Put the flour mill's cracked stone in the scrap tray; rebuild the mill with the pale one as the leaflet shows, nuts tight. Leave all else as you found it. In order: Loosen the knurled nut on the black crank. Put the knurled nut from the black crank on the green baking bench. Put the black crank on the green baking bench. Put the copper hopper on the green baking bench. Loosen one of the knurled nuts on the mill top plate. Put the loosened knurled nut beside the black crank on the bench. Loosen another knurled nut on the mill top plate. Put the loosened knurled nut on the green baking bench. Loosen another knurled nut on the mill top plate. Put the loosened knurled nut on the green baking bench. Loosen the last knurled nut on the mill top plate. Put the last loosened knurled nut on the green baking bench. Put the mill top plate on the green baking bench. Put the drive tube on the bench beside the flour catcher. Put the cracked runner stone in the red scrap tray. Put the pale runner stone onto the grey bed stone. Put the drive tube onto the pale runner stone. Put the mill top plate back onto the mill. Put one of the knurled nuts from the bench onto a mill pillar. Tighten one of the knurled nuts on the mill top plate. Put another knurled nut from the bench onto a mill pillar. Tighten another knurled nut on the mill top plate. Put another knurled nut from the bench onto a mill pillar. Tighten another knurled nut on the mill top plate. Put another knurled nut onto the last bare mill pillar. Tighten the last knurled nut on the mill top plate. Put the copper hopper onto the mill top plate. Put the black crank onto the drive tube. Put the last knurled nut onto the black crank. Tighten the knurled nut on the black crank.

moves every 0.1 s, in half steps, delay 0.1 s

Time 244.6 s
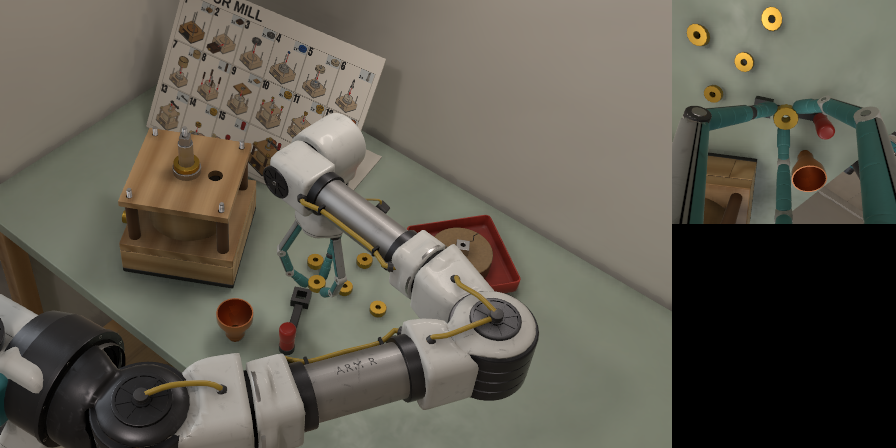C548 R513793486500600500456500410022t500485698i516509699m483509699e557719406

R398388539500420500500
R397392538500422500500t500510497m518491494
R398396539500424500500
R400406537499430502500
R405426534499436502500e447462568
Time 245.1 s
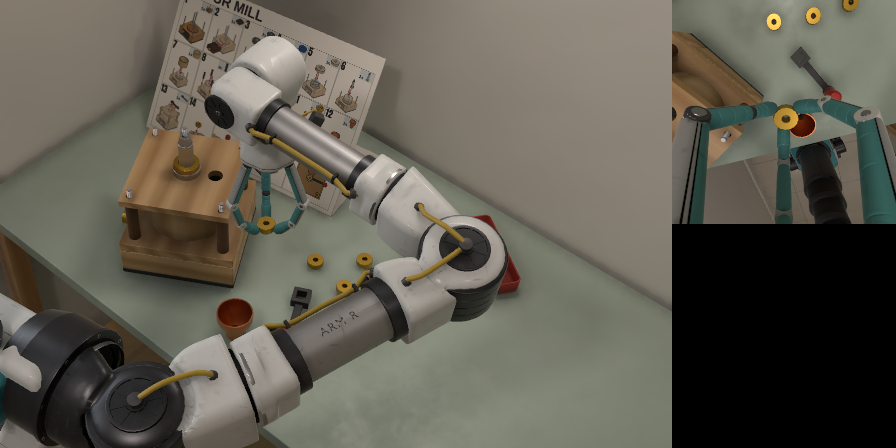C548 R491770495500600500514500401022t500485698i516509699m483509699e548708424

R418464529500446500500
R435498524500454500500
R459522514500466500500
R478530506500474500500
R492522501
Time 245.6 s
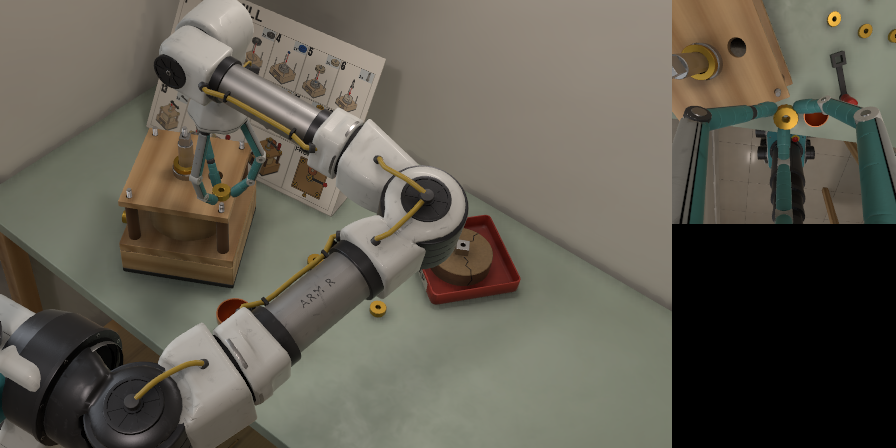C548 R475763501500600500552500415022t500485698i516509699m483509699e538704436

R496510499502494501500
hold
hold
hold
R497500500500496500500
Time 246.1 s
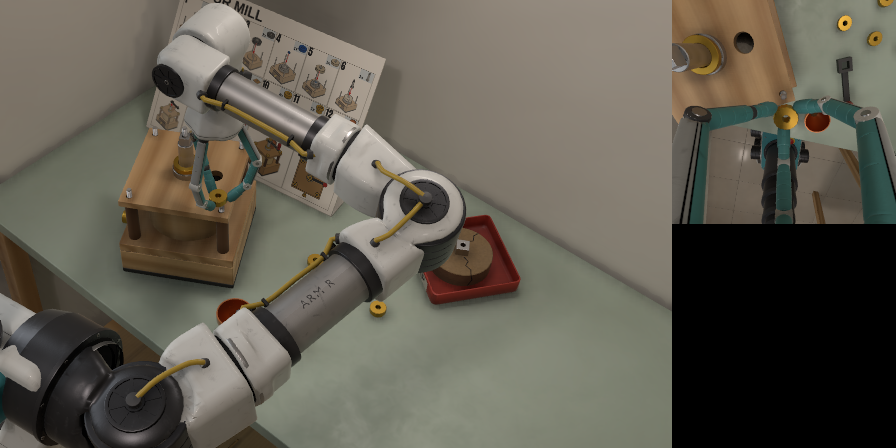C548 R474766501500600500557500418022t500485698i516509699m483509699e539706437

R499504504500490500500
R500506507500484500500t500509497i483493494m519492493
R500508510500482500500
R498508509501482498500
R498508509501482498500
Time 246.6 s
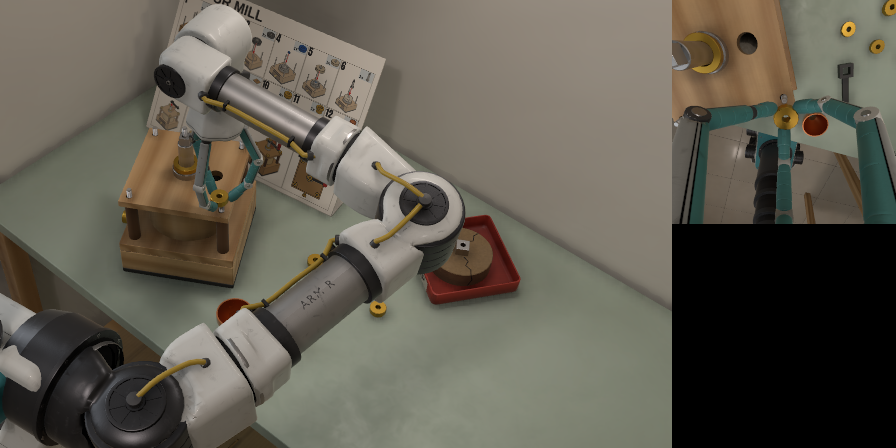C548 R475767502499600500563500423022t500485698i516509699m484510699e538707437

R498508509501480498500
R500506510500480500500
R498508509500482500500
R498508506
R497510500
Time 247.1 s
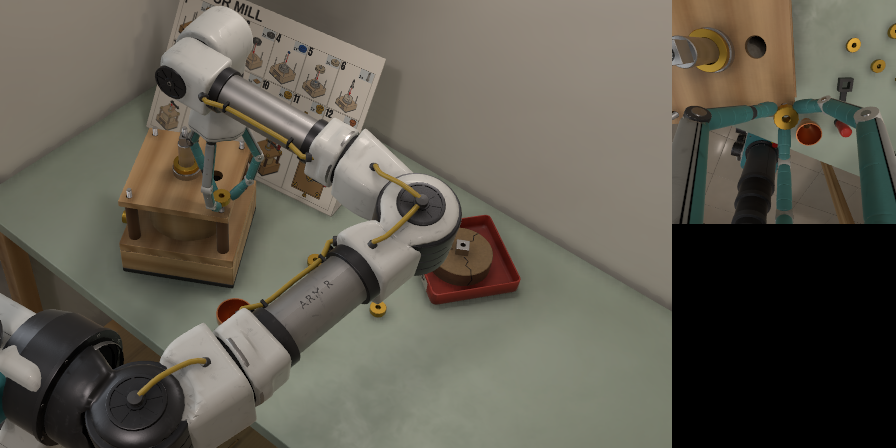C548 R475769504500600500574500432022t500485698i516509699m484510699e538710439

R497510500
R498510499
R498510499
R498510499t500509498i482494494m518491494
R497510500
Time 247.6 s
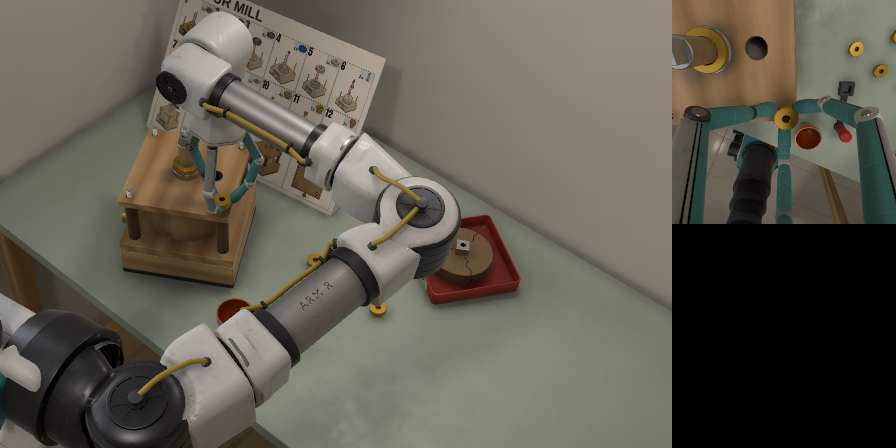C548 R475772505500600500575500434022t500485698i516509699m484510699e538711439

R497510500
R497510500e501502498
R498510499
R498498499
hold
